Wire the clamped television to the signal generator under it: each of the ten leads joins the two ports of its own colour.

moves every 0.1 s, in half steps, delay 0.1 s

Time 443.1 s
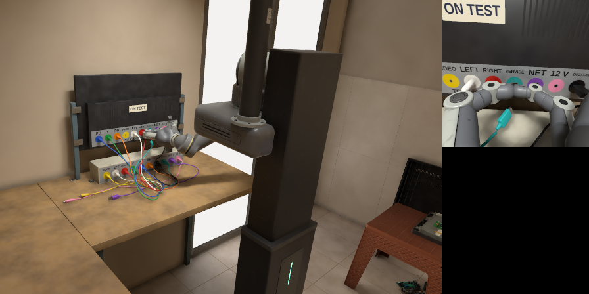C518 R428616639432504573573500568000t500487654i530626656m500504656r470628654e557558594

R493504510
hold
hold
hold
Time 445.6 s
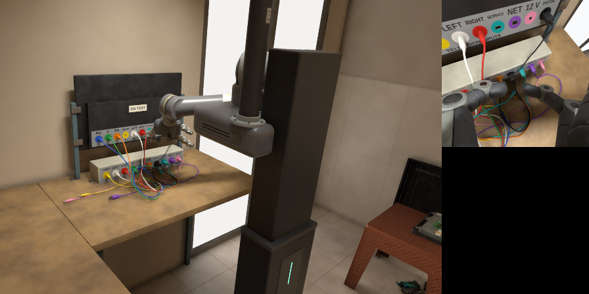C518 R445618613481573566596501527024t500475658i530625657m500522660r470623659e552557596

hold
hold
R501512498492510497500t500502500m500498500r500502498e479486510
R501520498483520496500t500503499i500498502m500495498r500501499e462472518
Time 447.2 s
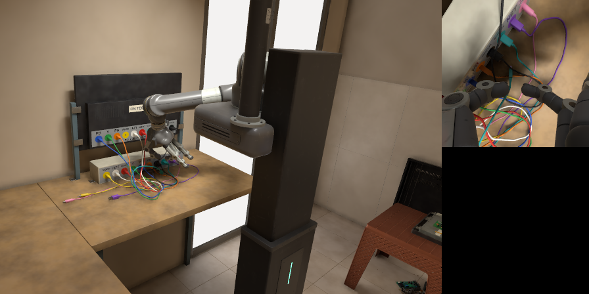C518 R445641611509595530597499474019t500478658i530622659m500520660r470622660e535552600

R497516501e492486505
hold
hold
hold
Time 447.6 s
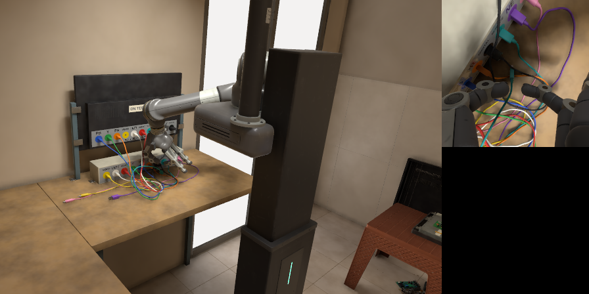C518 R444645611508596528596500473019t500478658i530622659m500520660r470622660e533551601

hold
R497512501504494501500t500501500i500502498m500499500r500503497
R493526503507490500500i500503497r500504496
R493532503507490500500e488502500
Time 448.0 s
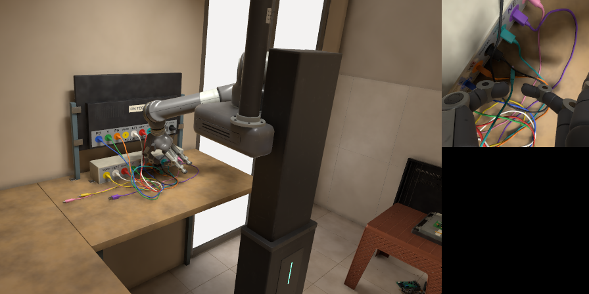C518 R444647612507595530597500476018t500478658i530622659m500520660r470621660e533551601

R496532502506492502500r500503497e485488505
R501526503503494499500
R502518504
R499508502r500503497
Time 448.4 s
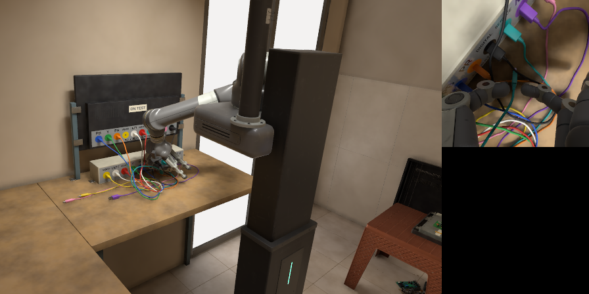C518 R443653613506594534598501482017t500479658i530622659m500519660r470620661e530551601

hold
R500500500
Rr500503497
hold
R502504501501502506500r500503497
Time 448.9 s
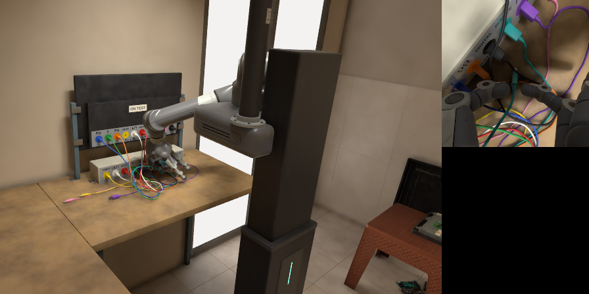C518 R443654613506594534598501482017t500479658i530622659m500519660r470619662e530551601

R503506499502504508500r500506494
R504508498502506508500
R503508499500504507500
R503506499499502504500
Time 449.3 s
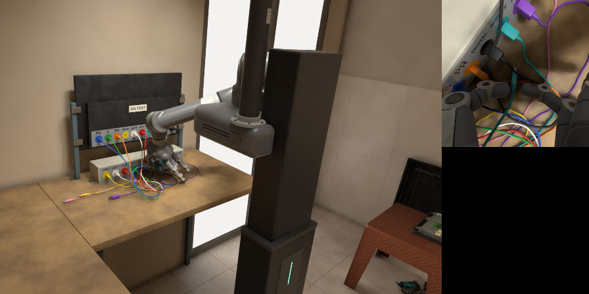C518 R444655613501594535597507478017t500479658i530622659m500519660r470619662e533553600

hold
hold
hold
Rt500505500i500503497m500495500
hold
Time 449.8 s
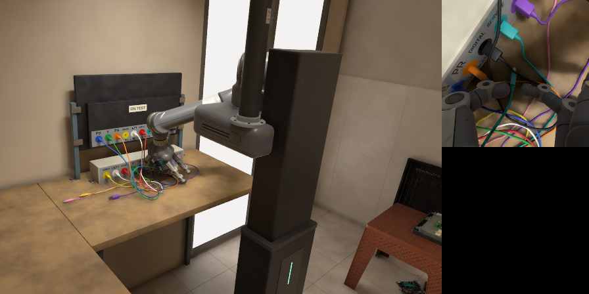C518 R444656612500594534597508478017t500479658i530622659m500519660r470619662e534553600

Rm500495500
Rt500504500i500503497m500495500
Rt500503500m500495500
Rt500503500m500495500
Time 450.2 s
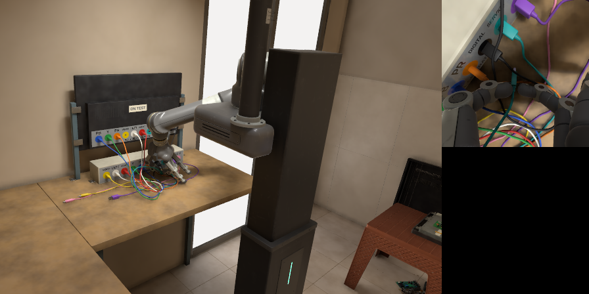C518 R444656613500594534597508478007t500484658i530621660m500514660r470619662e534553600

Rt500504500m500495500
Rt500501500m500498500
Rt500508495i500502498m500487492r500504497
Rt500516489i500498501m500474482r500501499
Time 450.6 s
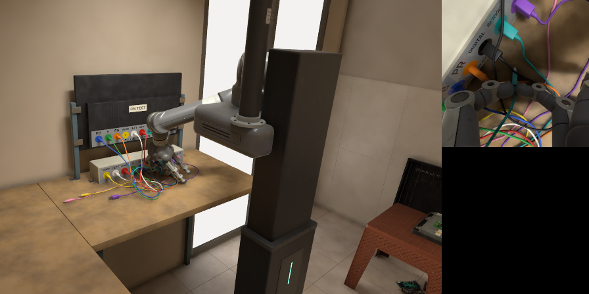C518 R444656613500594534597508478001t500486659i530621660m500510661r470619662e534553600

Rt500522484i500495504m500466472r500496503
Ri500493505r500492506
Rt500523483i500495504r500492506
Ri500497502m500465471r500492506
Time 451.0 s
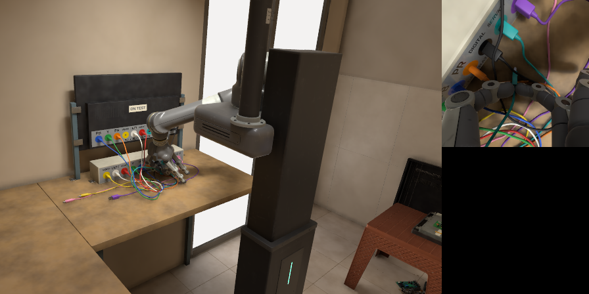C518 R444656613500594534597508478001t500486659i530613667m500510661r470617664e534553600

Ri500499500r500492505
Rr500492505
hold
Ri500504498r500492504
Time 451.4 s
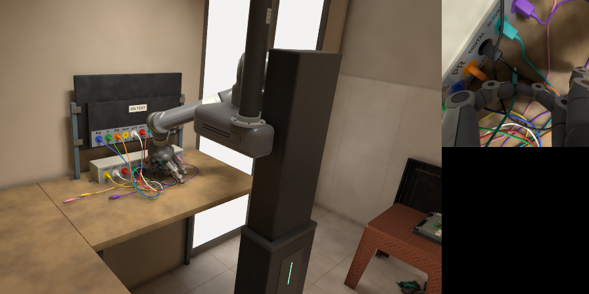C518 R444656613501594534597507478001t500486659i530604673m500510661r470609669e534553600

hold
Rr500492504
Rr500492505
Ri500499500r500492504
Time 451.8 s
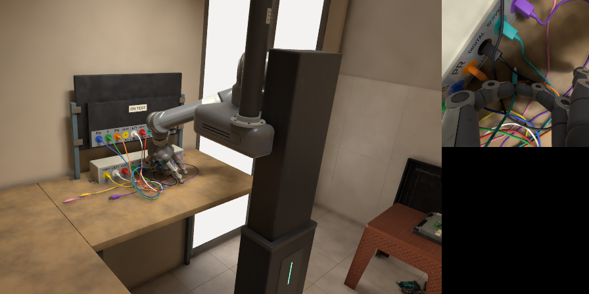C518 R444656612501594534597507478001t500486659i530607671m500510661r470605671e534553600

hold
Ri500497501
Ri500495503r500492504
Ri500494503r500491504
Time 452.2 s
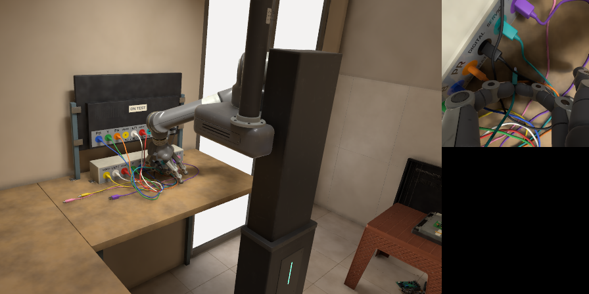C518 R444656612501594534597506478001t500486659i530606671m500510661r470604672e534553600

Ri500494503r500492504
hold
Ri500496502
R498498496
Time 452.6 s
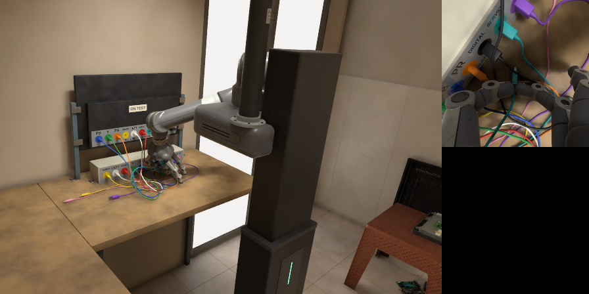C518 R444656612502594534597506478001t500486659i530598675m500510661r470603672e534553600

R496492488
R497482486
R498466489e505488503
R503454492506498499500e506478506
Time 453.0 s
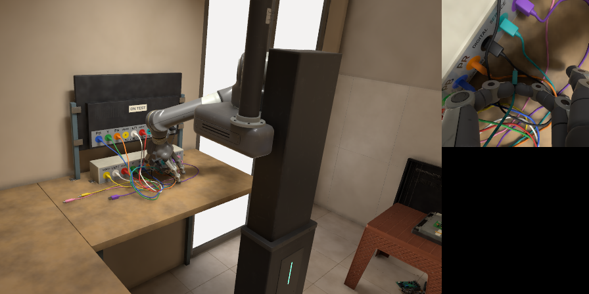C518 R443652610501594534597507478001t500486659i530596676m500510661r470597675e534552600

R509448494510492495500e499466509
R510450495513490492500e493462510
R510456495511490490500
R509472497509492494500
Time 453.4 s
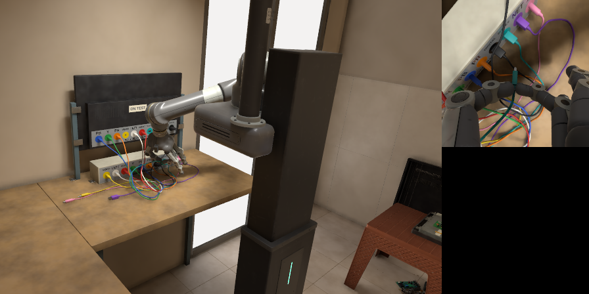C518 R445641609502591541599505484001t500486659i530596676m500510661r470596676e534545602

R504488501
hold
hold
hold
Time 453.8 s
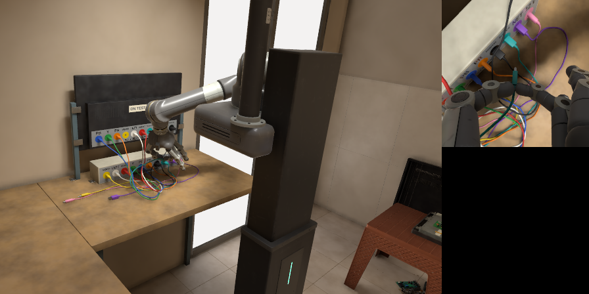C518 R446639609503590544599503487001t500486659i530596676m500510661r470596676e533541603

Ri500516491r500515492
Ri500520488r500520488
Ri500520487r500520487
Ri500517487r500518487
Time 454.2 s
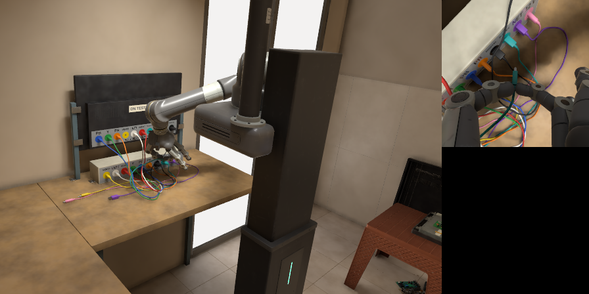C518 R446639609503590544599503487001t500486659i530611668m500510661r470610668e533541603

Ri500513489
Ri500508493r500508493
hold
hold
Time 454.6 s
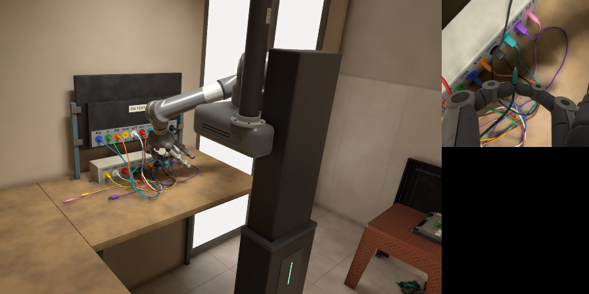C518 R446639609503590544599503487001t500486659i530626656m500510661r470624657e533541603

hold
R502484501505492492500
R502466504511482483500e477468506
R502458504513478480500e472464506
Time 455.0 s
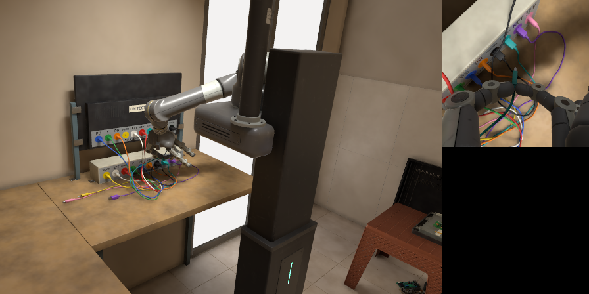C518 R446636609504588547600499492001t500486659i530626656m500510661r470621660e532540603

R504458505515478481500
R503460507516478479500
R501464510515478477500
R499470509515478477500e464468500
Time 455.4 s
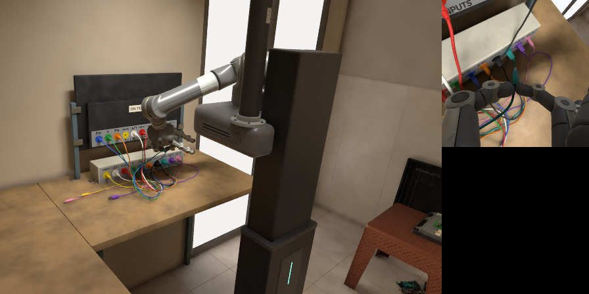C518 R447627611508581558598484508001t500486659i530626656m500510661r470621660e526531605

R499476509515480477500e465478499
R498478511515480474500e459478497
R497480512515482474500e457478496
R495482511515482477500e462484496
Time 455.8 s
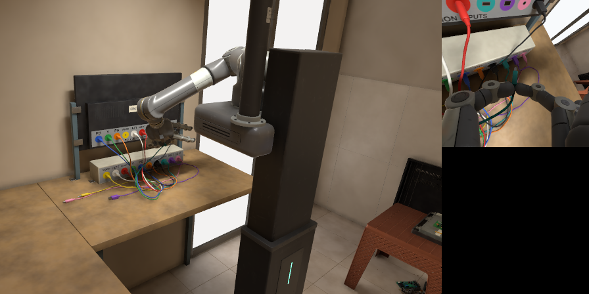C518 R447621614513571570589461522001t500486659i530626656m500510661r470621660e515524604

R495480511515480477500
R498484511516480475500
R498484511518480476500
R498484511517480478500e469492492
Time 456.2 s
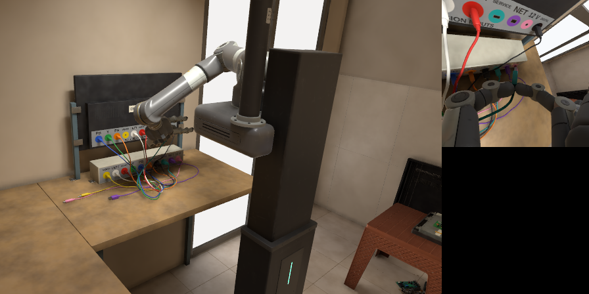C518 R446617616514560579578445529001t500486659i530626656m500510661r470621660e509521603

R497486512517482478500e477500495
R495490511517482478500
R492492512518480476500
R491494513518482476500
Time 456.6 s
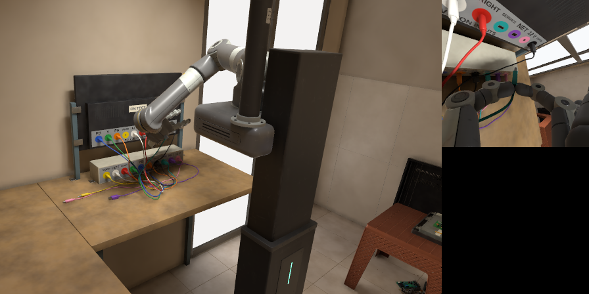C518 R445614619511547588562428531001t500486659i530626656m500510661r470621660e503519601

R492500512518482476500e472510491
R492502512518482476500e471518493
R491504513520484477500
R490502515520484477500
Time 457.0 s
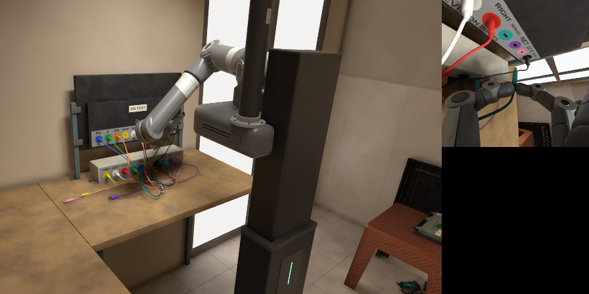C518 R443613622505532595543414527001t500486659i530626656m500510661r470621660e496521599

R490504512518482476500
R490504512520482477500
R491506513520484477500
R488508514520484477500e484524492
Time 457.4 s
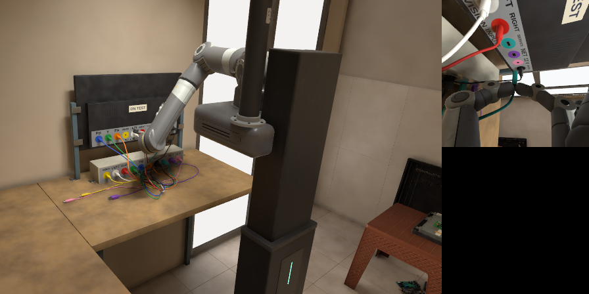C518 R441614625497517598523404517001t500486659i530626656m500510661r470621660e489523596

R486508515520482477500e488526492
R482512520520482477500e482522491
R477518524518484480500
R476514525510490488500
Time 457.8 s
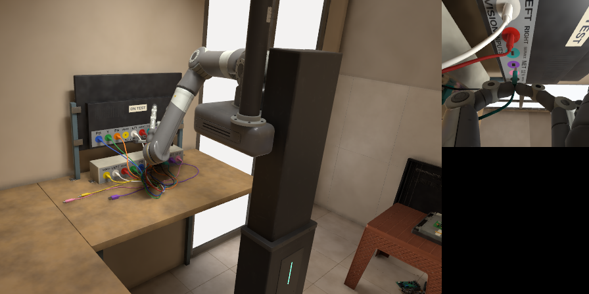C518 R437617629486503599504400504001t500486659i530626656m500510661r470621660e485528594

R476504525505496496500
R488502514
hold
R500500500498500499500
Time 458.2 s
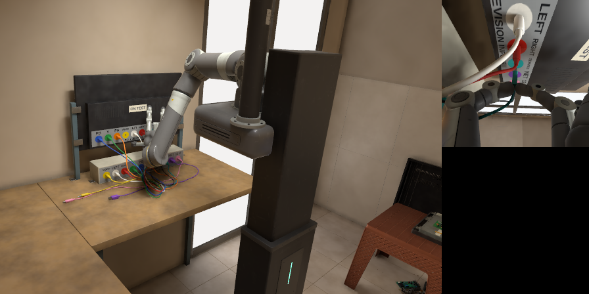C518 R433618633483500599500400500001t500486659i530626656m500510661r470621660e481530592

hold
hold
R497498505
R493498507
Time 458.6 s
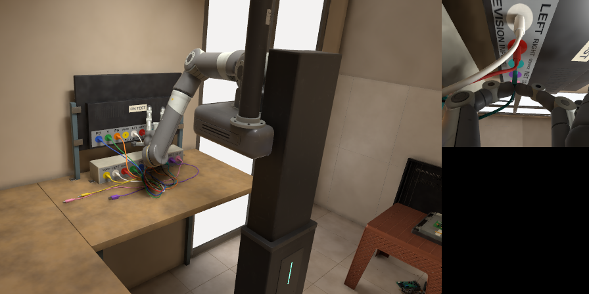C518 R432618634484500599500400500001t500486659i530626656m500510661r470621660e481530592

R492498509502500501500
R492500509
R495500508
R496500507
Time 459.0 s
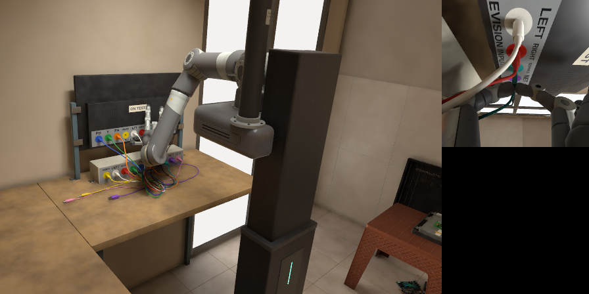C518 R431618636484500599500400500001t500486659i530626656m500510661r470621660e480530592

R495498508
R493498510
hold
hold
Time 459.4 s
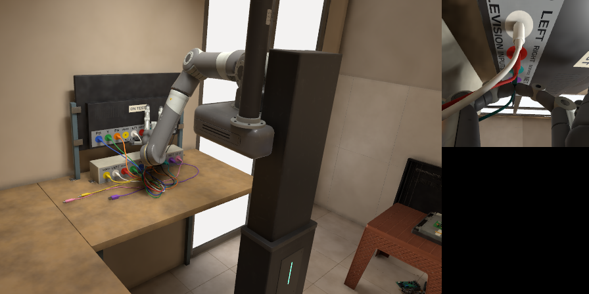C518 R430618636484500599500400500001t500486659i530626656m500510661r470621660e480530591

hold
R496498507500500500500
R493498507
hold
R493498510
hold
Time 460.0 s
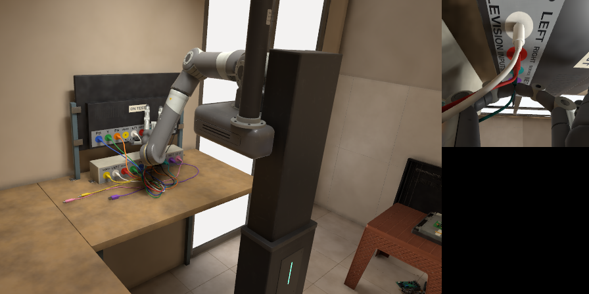C518 R430618636484500599500400500001t500486659i530626656m500510661r470621660e479530591

hold
R492498512
R490496512
R488496514
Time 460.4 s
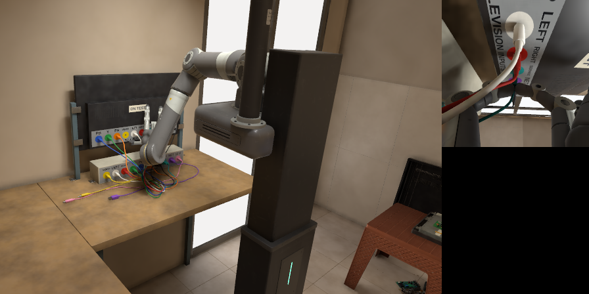C518 R430618636484500599500400500001t500486659i530626656m500510661r470621660e479530591

R486496517
R486494517
R486496517
R488496518
